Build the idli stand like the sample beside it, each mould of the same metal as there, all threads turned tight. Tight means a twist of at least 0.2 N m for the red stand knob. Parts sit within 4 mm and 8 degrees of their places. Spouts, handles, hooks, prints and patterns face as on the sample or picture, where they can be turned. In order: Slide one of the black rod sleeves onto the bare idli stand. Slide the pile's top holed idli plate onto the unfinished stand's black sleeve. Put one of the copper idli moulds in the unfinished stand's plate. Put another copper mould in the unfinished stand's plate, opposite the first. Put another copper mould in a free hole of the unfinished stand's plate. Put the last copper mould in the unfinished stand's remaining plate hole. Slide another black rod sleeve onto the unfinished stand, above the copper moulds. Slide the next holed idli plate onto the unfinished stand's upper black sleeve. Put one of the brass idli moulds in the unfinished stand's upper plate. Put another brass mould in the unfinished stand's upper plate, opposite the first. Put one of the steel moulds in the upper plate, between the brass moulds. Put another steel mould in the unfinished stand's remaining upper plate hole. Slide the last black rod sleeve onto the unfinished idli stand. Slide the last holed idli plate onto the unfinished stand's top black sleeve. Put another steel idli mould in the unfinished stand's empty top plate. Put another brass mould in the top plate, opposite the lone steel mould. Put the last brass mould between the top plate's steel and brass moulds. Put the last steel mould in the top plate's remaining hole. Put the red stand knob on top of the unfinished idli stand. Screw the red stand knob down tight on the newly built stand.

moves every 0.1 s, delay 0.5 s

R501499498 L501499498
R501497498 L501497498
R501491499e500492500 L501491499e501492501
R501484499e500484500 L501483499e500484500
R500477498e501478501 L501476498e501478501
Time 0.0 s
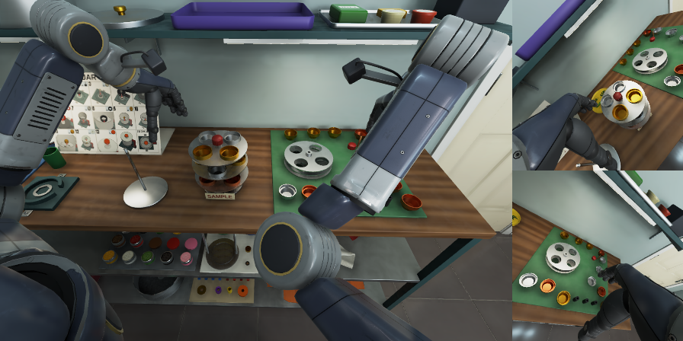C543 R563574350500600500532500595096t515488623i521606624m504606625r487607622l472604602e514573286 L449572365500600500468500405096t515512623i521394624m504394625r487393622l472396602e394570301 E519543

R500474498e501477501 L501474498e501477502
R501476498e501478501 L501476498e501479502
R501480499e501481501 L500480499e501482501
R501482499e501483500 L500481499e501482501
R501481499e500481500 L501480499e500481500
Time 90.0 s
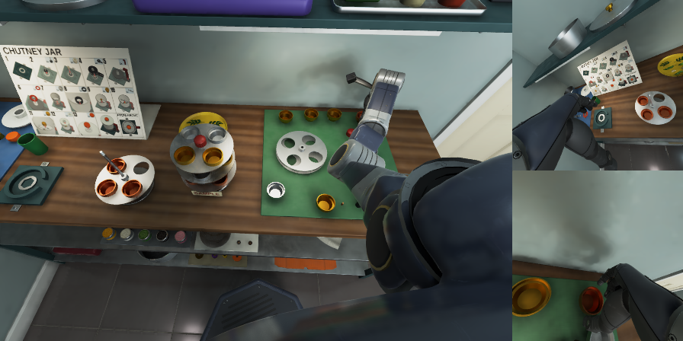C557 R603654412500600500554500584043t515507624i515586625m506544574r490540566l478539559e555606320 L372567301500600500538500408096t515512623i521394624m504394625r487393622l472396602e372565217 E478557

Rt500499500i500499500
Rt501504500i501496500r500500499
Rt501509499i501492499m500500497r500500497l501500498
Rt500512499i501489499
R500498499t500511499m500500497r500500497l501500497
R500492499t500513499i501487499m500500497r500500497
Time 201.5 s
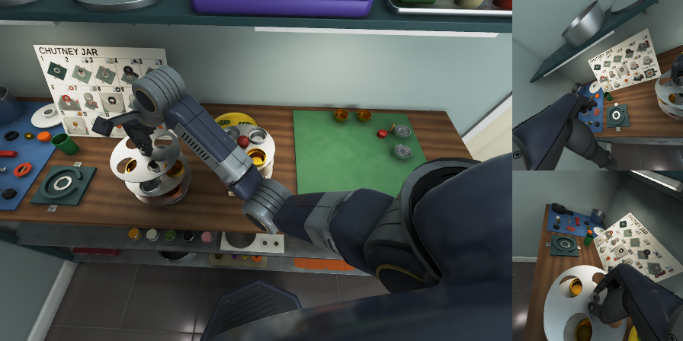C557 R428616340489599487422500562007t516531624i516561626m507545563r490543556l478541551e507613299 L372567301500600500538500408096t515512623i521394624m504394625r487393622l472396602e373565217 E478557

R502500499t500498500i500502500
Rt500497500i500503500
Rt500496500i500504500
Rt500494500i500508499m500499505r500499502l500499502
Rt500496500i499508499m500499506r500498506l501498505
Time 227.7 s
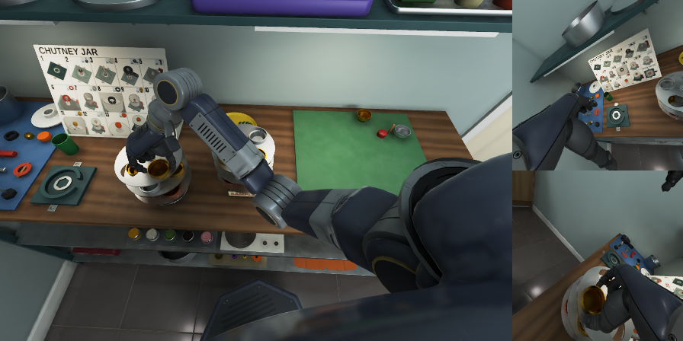C557 R437622330500600500402500479037t515510624i515579625m506545563r490542556l479542551e513614302 L372567301500600500538500408096t515512623i521394624m504394625r487393622l472396602e373565217 E478557

R500469499m500500504r500499505l500499504
R499462498m500500503r500500502
R496455497500501500500r500500502
R492450495500503500500l501500501
R486448493500504500500
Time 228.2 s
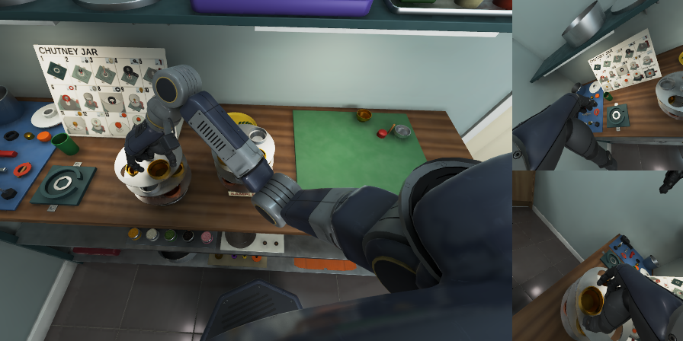C557 R437619330500600500402500479042t515507624i515586625m506543570r490540562l479540556e513614303 L372567301500600500538500408096t515512623i521394624m504394625r487393622l472396602e373565217 E478557

R480451491500505500500
R472457488500507500500
R465465485500509500500
R459474482500511501500
R457484482500512501500
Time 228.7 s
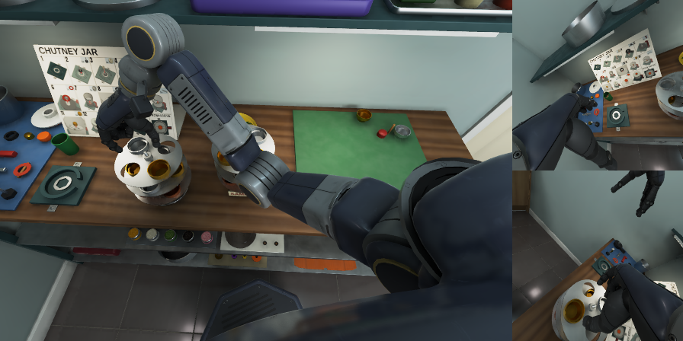C557 R434596328500600500402500482043t515507624i515586625m506543574r490540566l479539559e505602309 L372567301500600500538500408096t515512623i521394624m504394625r487393622l472396602e373565217 E478557

R467496487501514501500
R483505494501516501500
R511512507500516501500
R536516518500515501500
R548518523500513500500
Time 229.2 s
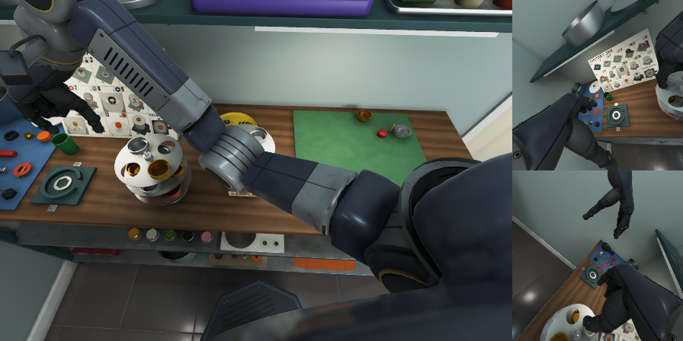C557 R415577321500600500400500498043t515507624i515586625m506543574r490540566l479539560e490584309 L372567301500600500538500408096t515512623i521394624m504394625r487393622l472396602e373565217 E478557

R550516522500512500500
R549516522500512500500
R548516522500512499500
R548516521500511499500
R548516522500511499500
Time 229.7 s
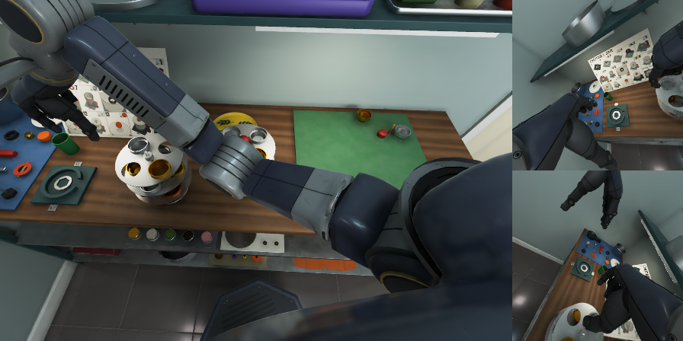C557 R417582324500600500403500526043t515507624i515586625m506543574r490540566l479539560e490587306 L373567301500600500538500408096t515512623i521394624m504394625r487393622l472396602e373565218 E478557

R548517522500511499500e524521498
R548516522500512500500
R548516522500512500500
R548516522500512499500
R548516522500511499500
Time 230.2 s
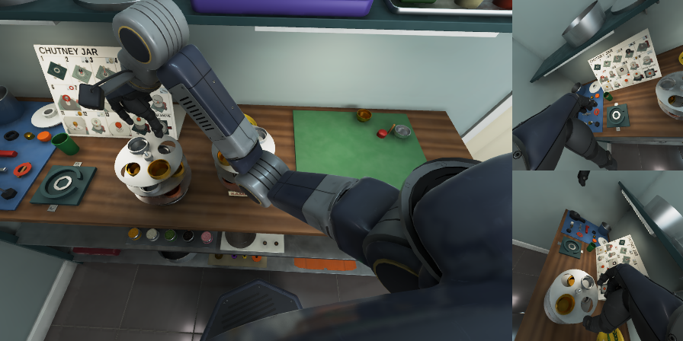C557 R443591336499600500412499547043t515507624i515586625m506543574r490540566l479539560e505602309 L372567301500600500538500408096t515512623i521394624m504394625r487393622l472396602e373565217 E478557

R548516522500511500500
R547516522500512500500
R547515522500512499500
R548515522500512499500
R548516522500512500500
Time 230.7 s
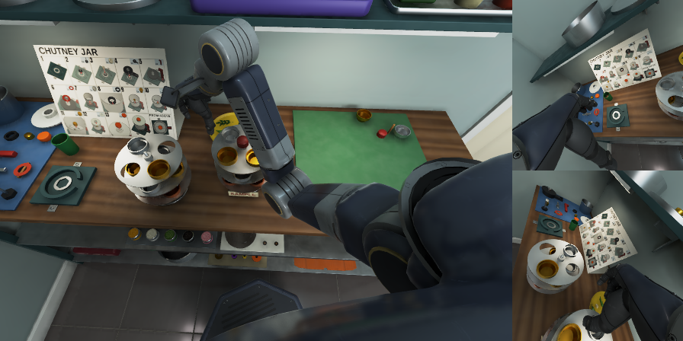C557 R468600348500600500424500565043t515507624i515586625m506543574r490540566l479539560e518613307 L372567301500600500538500408096t515512623i521394624m504394625r487393622l472396602e373565217 E478557

R547516522500512500500
R547516521500512500500
R548516521501512500500
R548516522501512500500
R547516522500512499500
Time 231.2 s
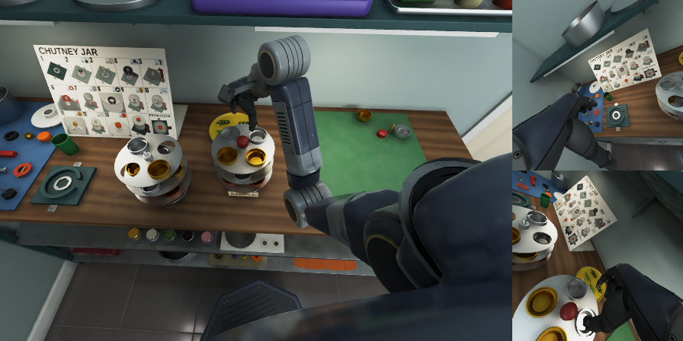C557 R494609361500600500441500581043t515507624i515586625m506543574r490540566l479539560e530620304 L372567301500600500538500408096t515512623i521394624m504394625r487393622l472396602e373565217 E478557

R547516522500512499500
R547516522500511500500
R547516522501512500500
R547515521501512500500
R547516521500512500500
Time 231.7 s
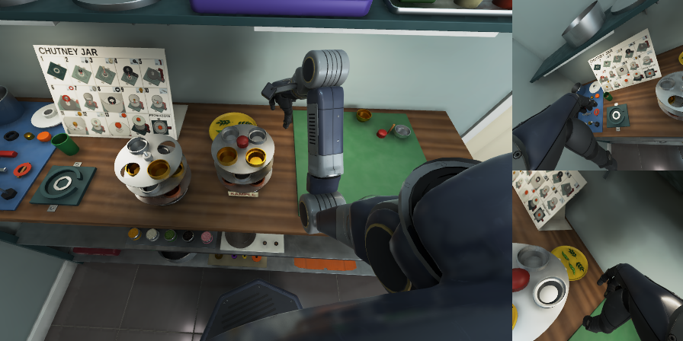C557 R519618373500600500461500592043t515507624i515586625m506543574r490540566l479539560e538623300 L372567301500600500538500408096t515512623i521394624m504394625r487393622l472396602e373565217 E478557

R547516522500512500500
R547516522501512499500
R547515522501512499500
R547516521501512500500
R547515521501512500500
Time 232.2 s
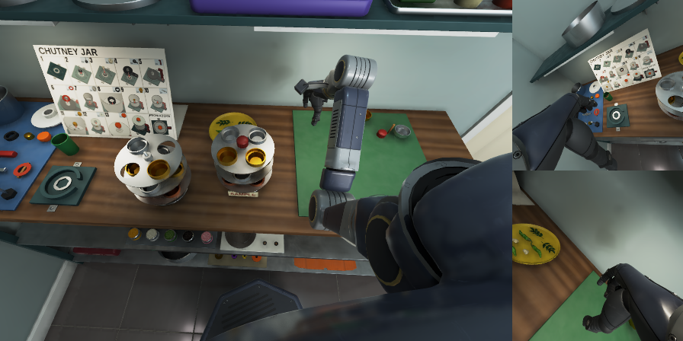C557 R544627385500600500482500598043t515507624i515586625m506543574r490540566l479539560e544623301 L372567301500600500538500408096t515512623i521394624m504394625r487393622l472396602e373565217 E478557

R547515522500512500500
R547515522500512499500
R546516522501512499500
R542514520501511499500
R538512517501510500500
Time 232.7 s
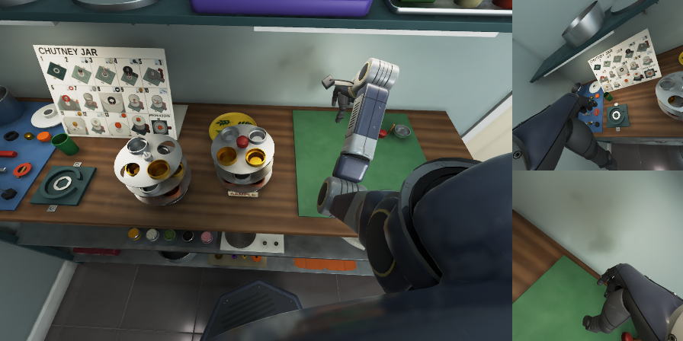C557 R570636397499600500505500600043t515507624i515586625m506543574r490540566l479539560e549620306 L372567301500600500538500408096t515512623i521394624m504394625r487393622l472396602e373565217 E478557

R531510514501508500500
R524508511501506499500
R517506508501505499500
R512505505
R506504503500502500500
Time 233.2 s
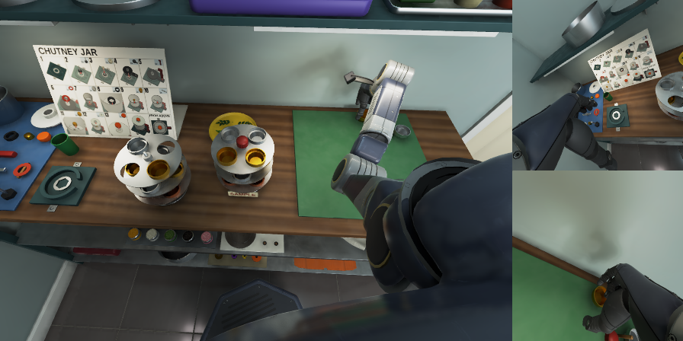C557 R594644409500600499526501597043t515507624i515586625m506543574r490540566l479539560e557611315 L372567301500600500538500408096t515512623i521394624m504394625r487393622l472396602e372565217 E478557

R503503501
hold
hold
hold
hold
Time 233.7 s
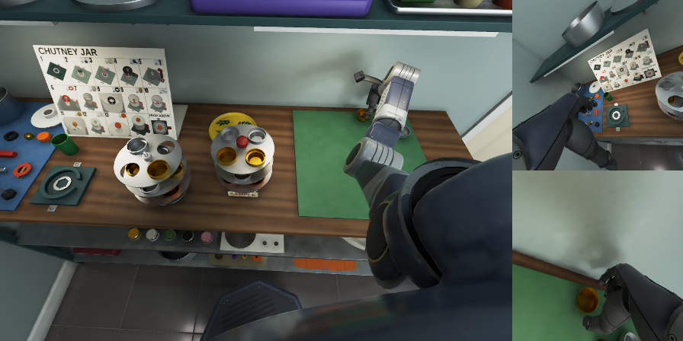C557 R605649414500600500534500594043t515507624i515586625m506543574r490540566l479539560e563604320 L372567301500600500538500408096t515512623i521394624m504394625r487393622l472396602e372565217 E478557

hold
R498500498
hold
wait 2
R500506500
R500513501t500504500i500496500
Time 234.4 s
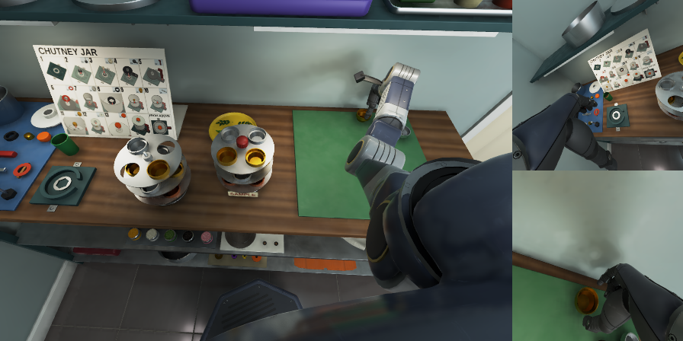C557 R605650415500600500535500594043t515507624i515586625m506543574r490540566l479539560e564603320 L372567301500600500538500408096t515512623i521394624m504394625r487393622l472396602e372565217 E478557

R500514500i500495500
R500509500t500504500i500495500
R500505499t500504500i500495500
Rt500504500i500495500
Rt500499500i500499500
